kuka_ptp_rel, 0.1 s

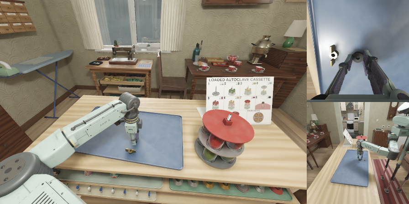R joints -74 90 85 112 -92 -94 49, 662 139 25, 0 0 -100, 100 3 0, 28. Torso joints 617. Base. Camera 244 6 565, 82 6 -57, 7 -100 0

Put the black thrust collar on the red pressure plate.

PTP_REL {A1 0.00, A2 1.34, A3 -0.80, A4 -0.13, A5 -1.53, A6 -0.22, A7 0.01}
GRIP(0.8)
SET_torso({t1 0.8})
